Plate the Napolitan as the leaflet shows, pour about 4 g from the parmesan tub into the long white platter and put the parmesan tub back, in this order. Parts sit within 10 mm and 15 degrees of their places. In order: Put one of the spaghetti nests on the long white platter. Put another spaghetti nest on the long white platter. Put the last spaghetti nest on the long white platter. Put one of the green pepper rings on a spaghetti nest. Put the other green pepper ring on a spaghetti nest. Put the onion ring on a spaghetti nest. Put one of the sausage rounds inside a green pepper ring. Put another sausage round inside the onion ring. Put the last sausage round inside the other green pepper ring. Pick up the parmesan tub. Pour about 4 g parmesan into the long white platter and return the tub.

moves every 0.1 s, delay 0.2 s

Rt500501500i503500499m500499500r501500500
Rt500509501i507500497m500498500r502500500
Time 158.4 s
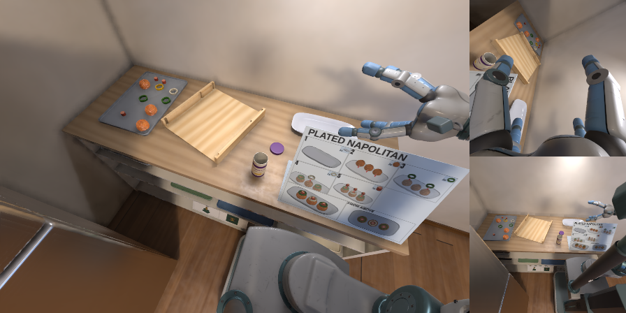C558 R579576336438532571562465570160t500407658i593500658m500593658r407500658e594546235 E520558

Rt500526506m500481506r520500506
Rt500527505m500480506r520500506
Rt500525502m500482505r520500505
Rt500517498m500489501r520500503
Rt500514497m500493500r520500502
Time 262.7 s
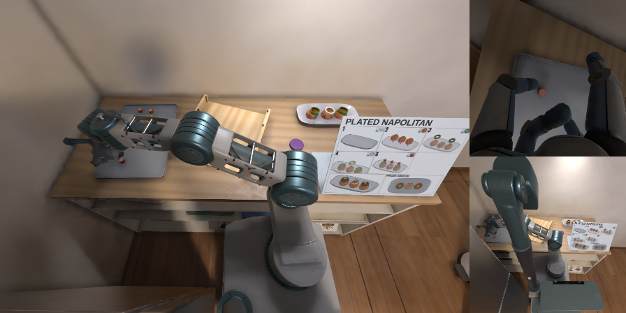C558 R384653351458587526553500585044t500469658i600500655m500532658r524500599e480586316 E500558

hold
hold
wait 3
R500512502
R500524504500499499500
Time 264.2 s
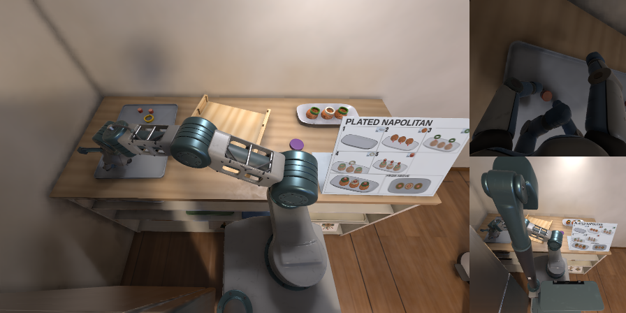C558 R384668353459588525552500585034t500473657i600500655m500527658r524500599e478592317 E500558

Rt500511500m500492501
hold
Rm500491500
Rm500494499
Rm500493498
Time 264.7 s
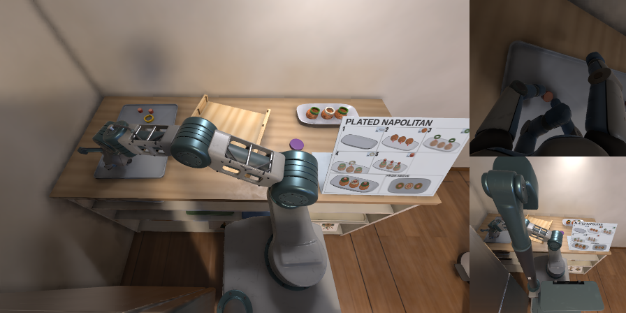C558 R384668353459588525552500585018t500483658i600500655m500520659r524500599e478592317 E500558

Rt500503499m500490496
Rt500505498m500487494
Rt500507497m500486493
Rt500508496m500485492
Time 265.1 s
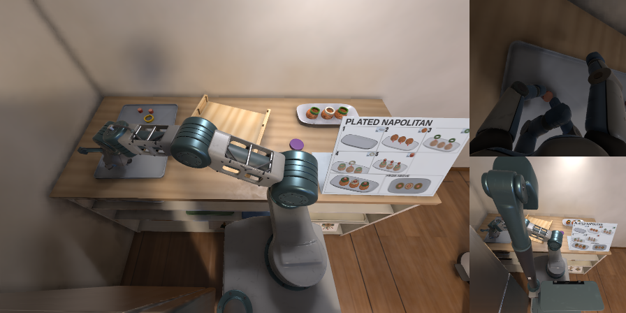C558 R384668353459588525552500585016t500482658i600500655m500517658r524500599e478592317 E500558

Rt500510496m500485492
hold
hold
R511489501501503500500
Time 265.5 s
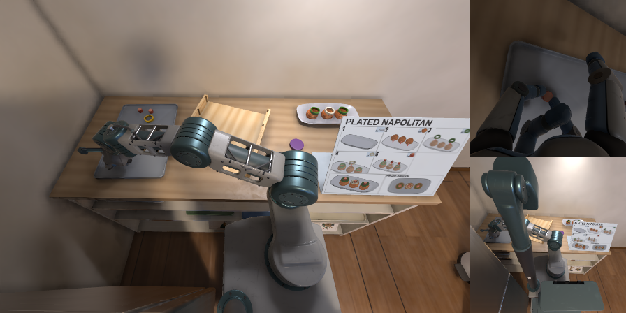C558 R384668353459588525552500585015t500483658i600500655m500516658r524500599e478592317 E500558

R523479504501507500500
R538476507500510500500e531480496
R548482509500511500500e538480496
R553485509500511500500e539479495
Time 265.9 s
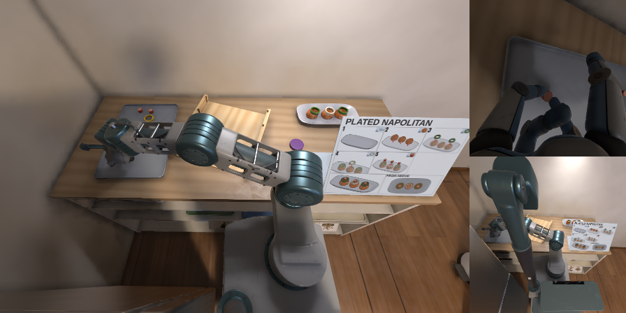C558 R393661355461587529560500580015t500483659i600500655m500516658r524500599e486586316 E500558

R554486509500511500500
R554488510500511499500
R554489511500512499500
R554490511500512499500
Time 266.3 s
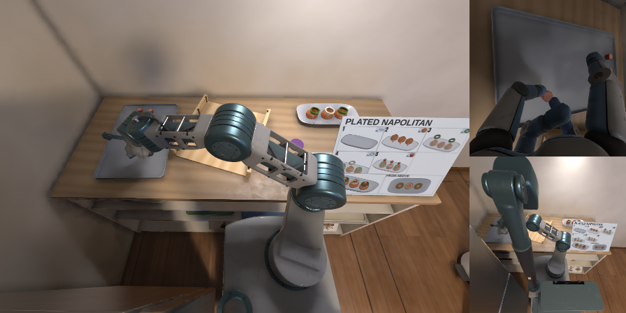C558 R416655359465587536572500570015t500483659i600500655m500516658r524500599e503577313 E500558

R554492512500512499500
R555493513500512499500
R555494513500512499500
R554495513500513499500e532489491
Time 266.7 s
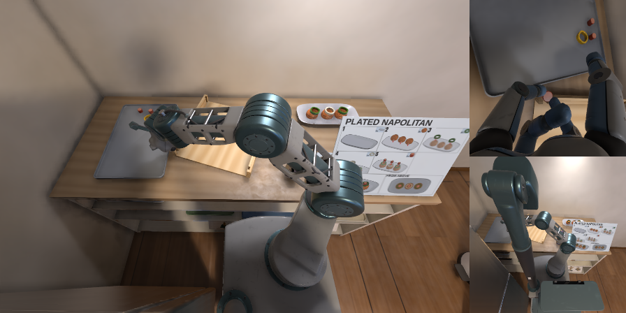C558 R440651364472587542583499556015t500483659i600500655m500516658r524500599e519568310 E500558

R554497514500514499500
R554498514500514500500
R553499515500514500500
R553500516500514499500
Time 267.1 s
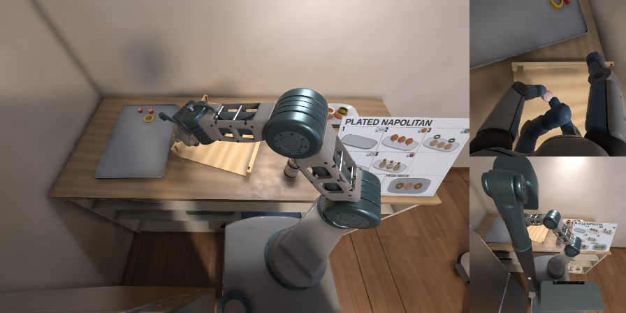C558 R464649370481586547592500538015t500483659i600500655m500516658r524500599e532563307 E500558

R553501516500514499500
R553502516500514500500
R553502516500514500500
R553502517500513499500
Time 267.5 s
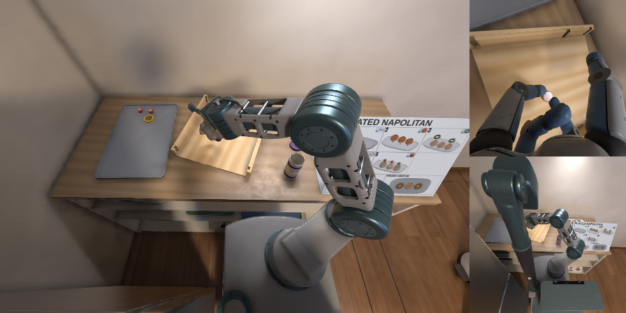C558 R487650377491586550598500518015t500483659i600500655m500516658r524500599e542560305 E500558

R552502517500512499500
R553503517500512500500e519500499
R553502517500511500500e519501499
R553502516500510500500
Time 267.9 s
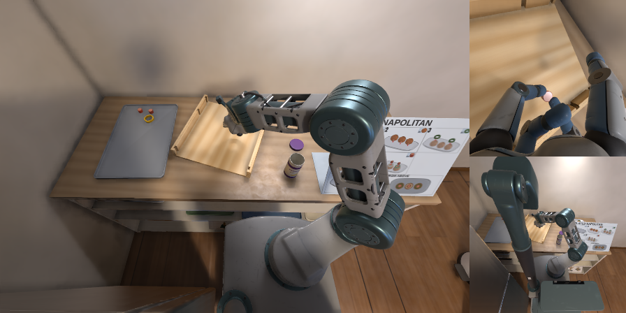C558 R511651384501586551600500499015t500483659i600500655m500516658r524500599e550558305 E500558

R553502516500510499500
R553502516501509499500
R553501516501508500500
R553500516500507500500
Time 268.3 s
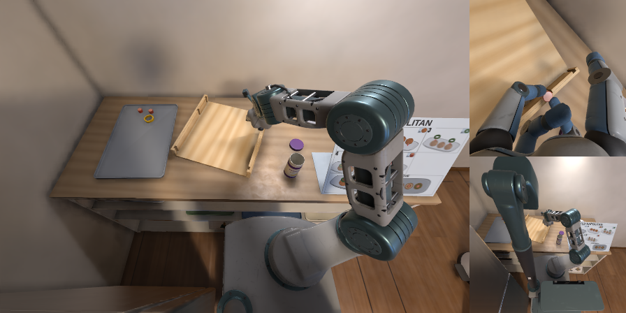C558 R534651391509586550599499485015t500483659i600500655m500516658r524500599e558558306 E500558

R554500516500506500500
R553500516501505500500
R554499516501505500500
R553499516500505500500e520508504
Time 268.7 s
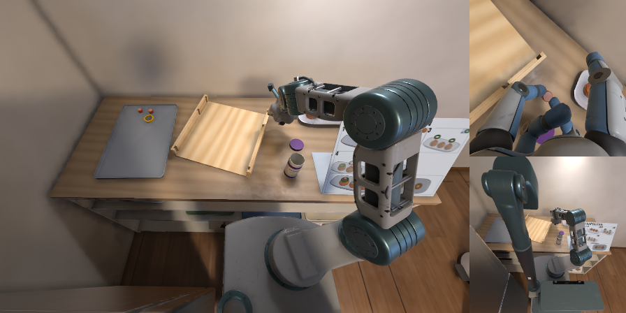C558 R558652398513586550597499475015t500483659i600500655m500516658r524500599e567558308 E500558

R554500515500504500500e522507504
R554499514501504500500e522506507
R553499516501503500500
R554498515500503500500
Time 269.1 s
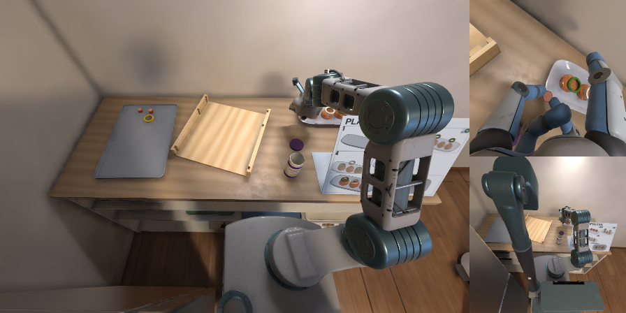C558 R581651405516586549595499469015t500483659i600500655m500516658r524500599e576561310 E500558

R554499514500503500500
R553499515501503500500
R553498515501502500500
R553498514501502500500
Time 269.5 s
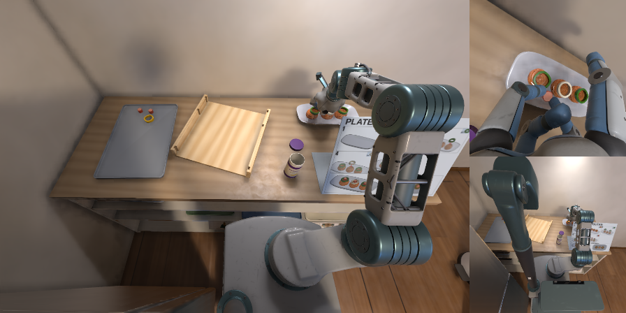C558 R605651412519586548594499465015t500483659i600500655m500516658r524500599e585565315 E500558

R550499513500503500500e522516511
R541500511500503500500
R530501508501503500500
R517501505501503500500
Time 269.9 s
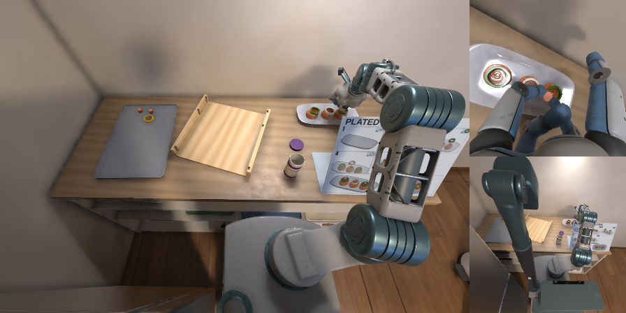C558 R626651417520586547592500462015t500483659i600500655m500516658r524500599e595571321 E500558

R508500503
R503500501
R502500500
hold
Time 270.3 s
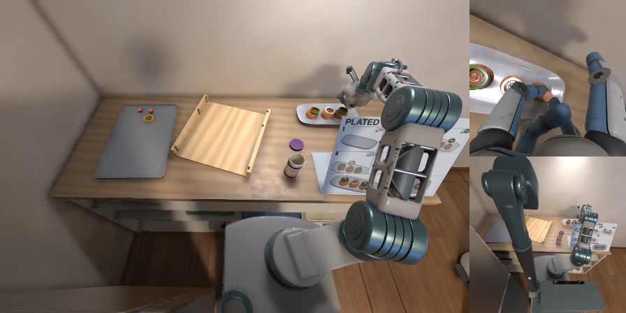C558 R631651419521586547591500459015t500483659i600500655m500516658r524500599e597573323 E500558

R500500500
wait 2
R500509499
R500517498
R500518499
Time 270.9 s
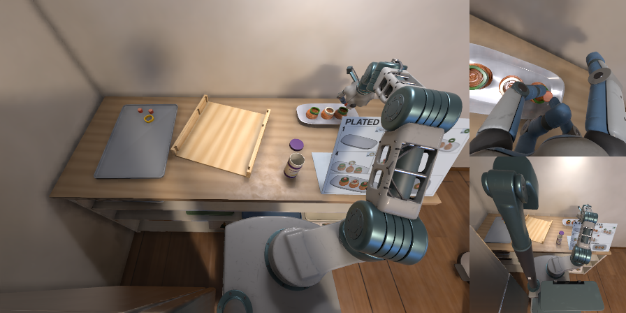C558 R631651419521586547591500459015t500483659i600500655m500516658r524500599e597573323 E500558

R499513499
R499507499
hold
hold
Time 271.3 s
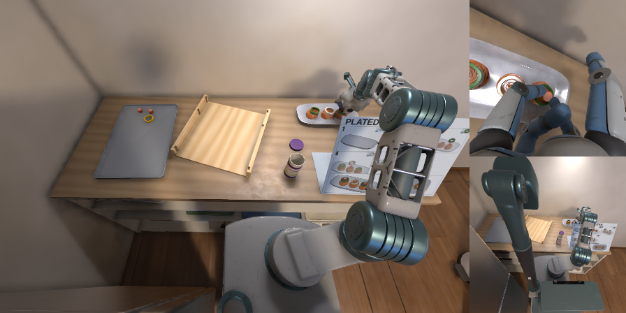C558 R631658418521586547591500459015t500483659i600500655m500516658r524500599e597575324 E500558

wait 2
R500499500500501500500t500488500m500508500
Rt500489497
Rt500489497m500508500
Rt500493499m500509500
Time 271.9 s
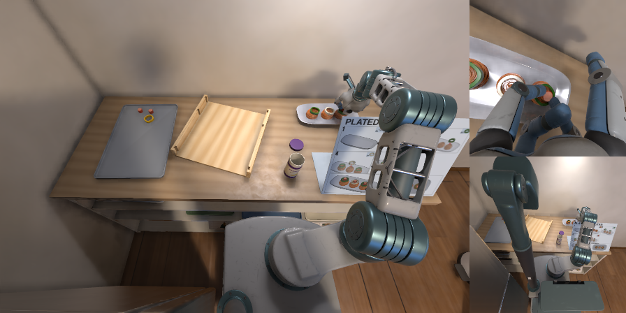C558 R631658418521586547591500458021t500478658i600500655m500518657r524500599e597575324 E500558

Rt500499501m500504500
Rt500502502
Rt500504501
hold
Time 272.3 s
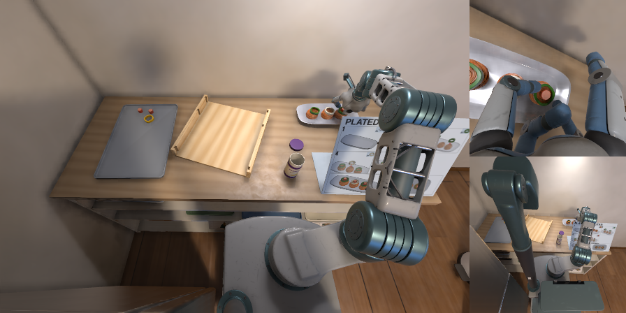C558 R631658418522586547591500458038t500470657i600500655m500527657r524500599e597575324 E500558

hold
hold
R489491501500497500500
R477484501501494500500
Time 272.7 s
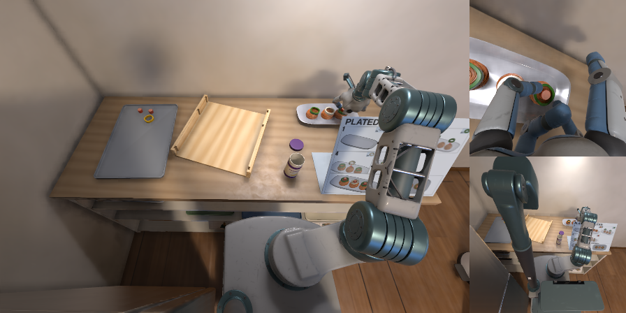C558 R631658418522586547591500458034t500474658i600500655m500527657r524500599e597575324 E500558

R462485500501493500500
R452492500500492500500e482491492
R447497502500492500500
R447499500501493500500
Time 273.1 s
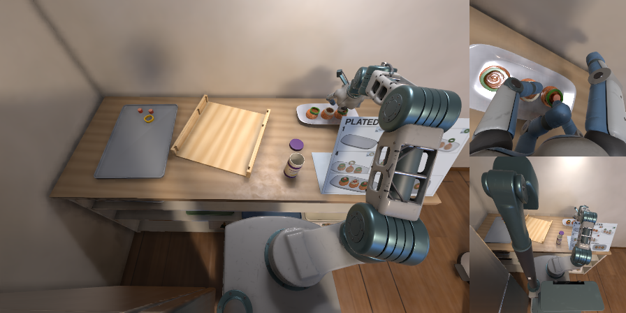C558 R616653418517585550595500468034t500474657i600500655m500527657r524500599e591570320 E500558

R447498501501493501500
R446499501500493501500
R446500501500493500500
R446499501500493500500
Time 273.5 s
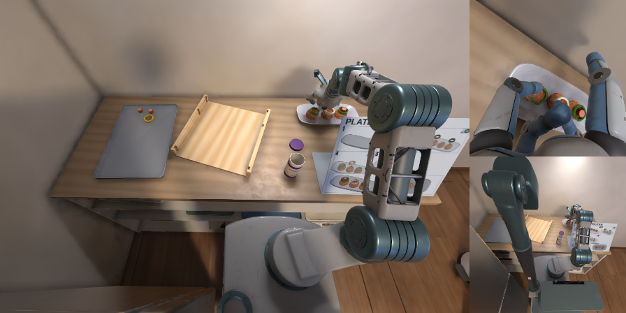C558 R593652419511585552598501478034t500474657i600500655m500527657r524500599e583567319 E500558

R447499501501493500500e480499500
R447500501501493500500e480502500
R447500500500493500500
R447500501500493500500
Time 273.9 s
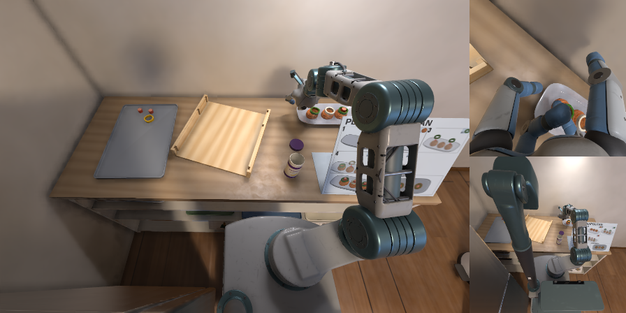C558 R569652419506584554599501489034t500474658i600500655m500527657r524500599e574566320 E500558

R447500501501493500500
R447500501501493500500
R447500501500494500500
R446500501500493501500
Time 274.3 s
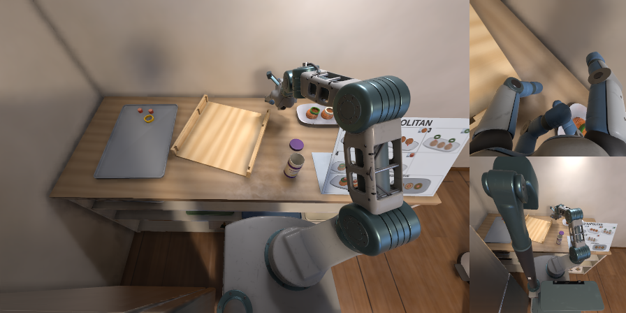C558 R546652420500583555600501499034t500474658i600500655m500527657r524500599e564566322 E500558

R446499501501493501500
R447499501501493500500
R447500501501493500500
R447500501501493500500
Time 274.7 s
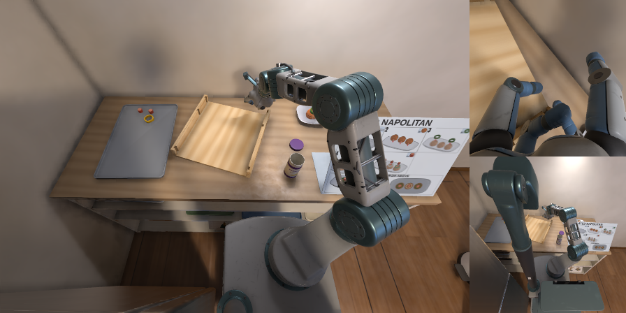C558 R522652420494583555600501509034t500474658i600500655m500527657r524500599e554567325 E500558

R447500501501493500500e476512507
R446500501501492500500e476513507
R447500500501492500500e475512508
R447499501501493500500
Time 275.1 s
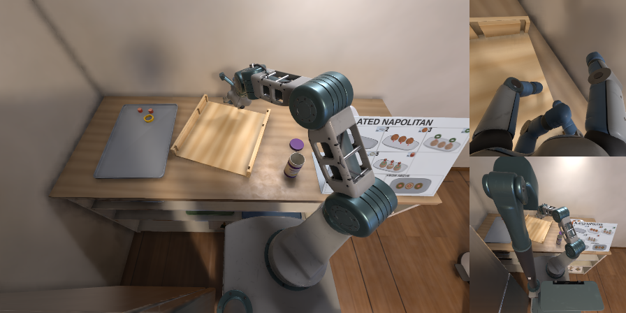C558 R499651421488583555598501520034t500474658i600500655m500527657r524500599e543571329 E500558

R447501501501493500500
R446500501501493501500
R447499501501493501500
R447500501501493500500
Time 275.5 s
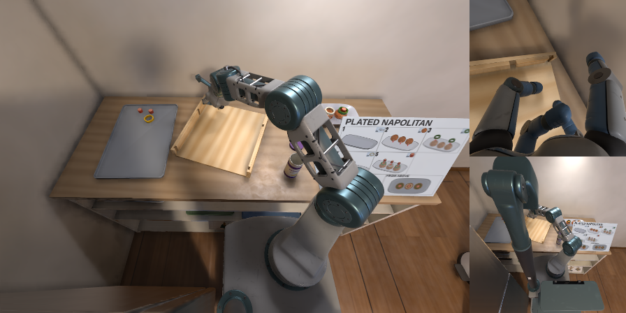C558 R475652421482582554595501531034t500474658i600500655m500527657r524500599e530576333 E500558

R447500501501493500500
R447500501502493501500
R447500501501494501500e468517507
R447500501501493500500e465519508
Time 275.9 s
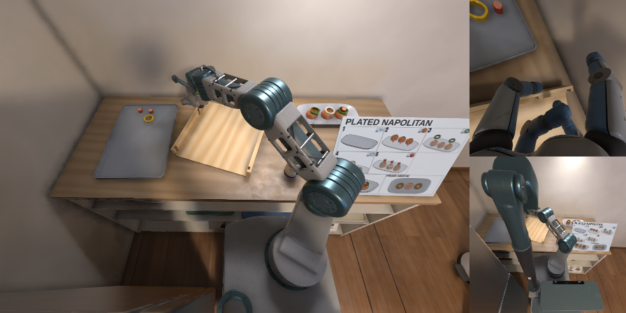C558 R452652422476582553592501540034t500474658i600500655m500527657r524500599e516581338 E500558

R446500501501493500500
R447501501502493501500
R447501501502493501500
R447501501501493500500
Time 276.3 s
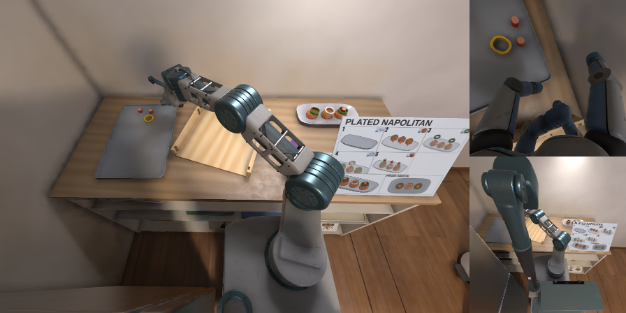C558 R428652422471581551587501550034t500474658i600500655m500527657r524500599e500589341 E500558

R447502501501493500500
R450503501502492501500
R461504501502493501500
R473505502501494501500
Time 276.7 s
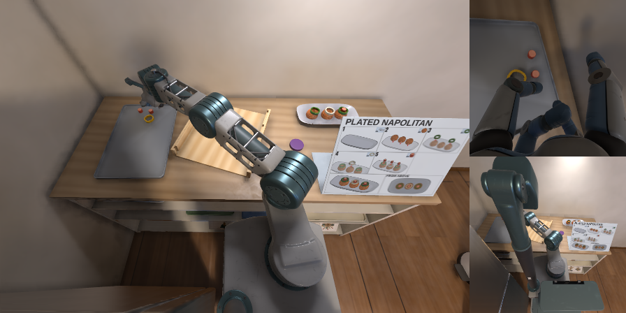C558 R406653422465581548581500559034t500474658i600500655m500527657r524500599e481597343 E500558

R484504502501496501500
R492502501
hold
R499500500
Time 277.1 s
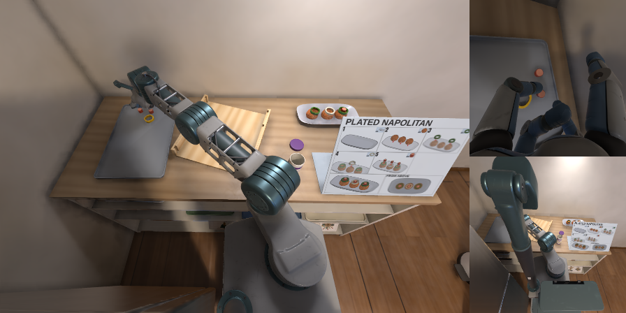C558 R397655423462580546577500564034t500474658i600500655m500527657r524500599e474603342 E500558

R500500501
hold
hold
hold
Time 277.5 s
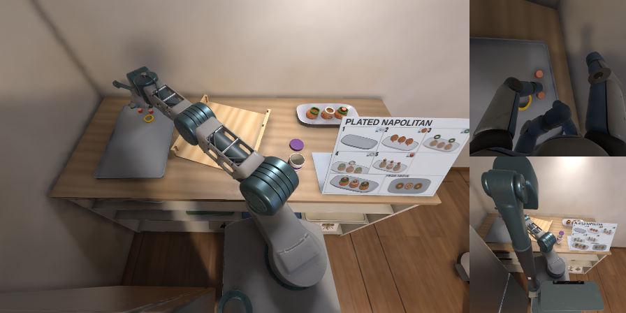C558 R397655423462580547577500564034t500474658i600500655m500527657r524500599e474603342 E500558

R502511503500499500500
R502522505
R502526506
R501522503
R500517501
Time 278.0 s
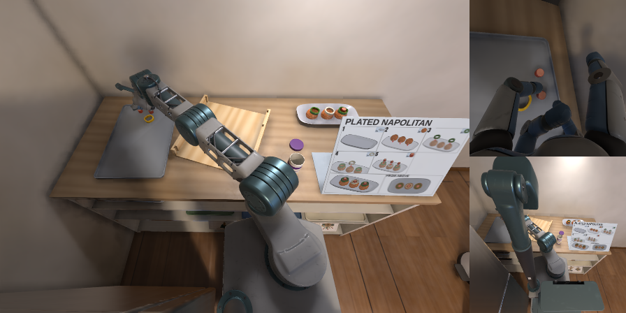C558 R397661424462580546577500564034t500474658i600500655m500527657r524500599e474607343 E500558

R501512501
R500507500
R500502500
hold
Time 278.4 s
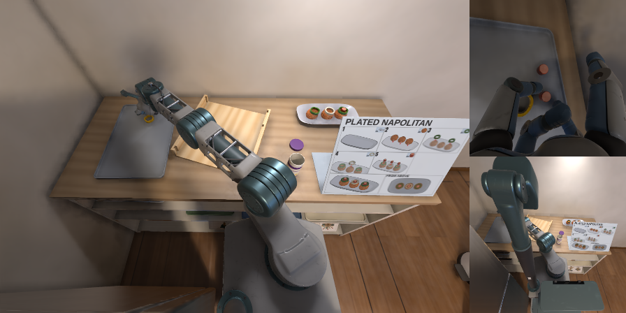C558 R397668425461580546577500564034t500474658i600500655m500527657r524500599e473610344 E500558

hold
Rt500511500m500492501
hold
Rm500492500
Rt500503500m500494500
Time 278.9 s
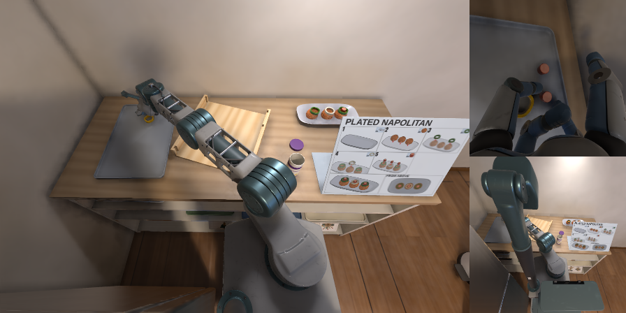C558 R397668425461580546577500564026t500479658i600500655m500524658r524500599e473610344 E500558

Rm500491498
Rt500503499m500488497
Rt500505498m500486495
Rt500506497m500485493
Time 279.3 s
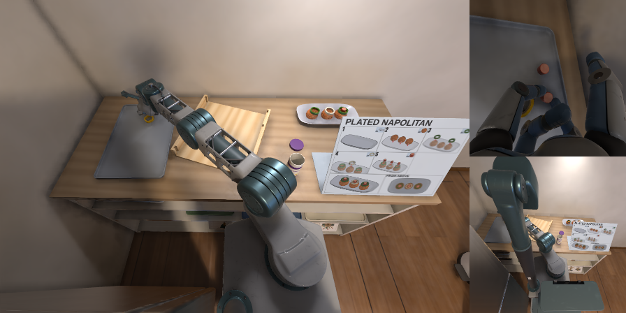C558 R397668425461580546577500564017t500482659i600500655m500518659r524500599e473610344 E500558

Rt500508495
Rt500510494m500489494
hold
hold
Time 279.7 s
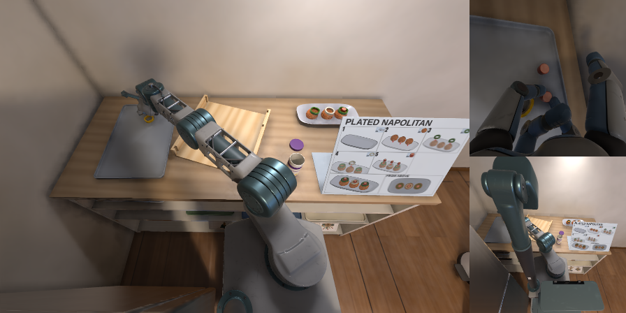C558 R397668425461580546577500564015t500483658i600500655m500516659r524500599e473610344 E500558

R511489500499502500500e513492503
R524479500499505500500e526479503
R541477501499506500500
R549482498499506500500
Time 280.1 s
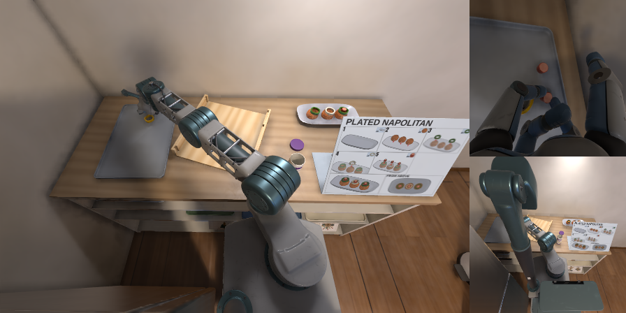C558 R402663425463580547579500562015t500484657i600500655m500518659r524500599e479605344 E500558

R554486497499507499500
R555487498498507499500
R554488498498506499500e541479495
R555489499498506499500
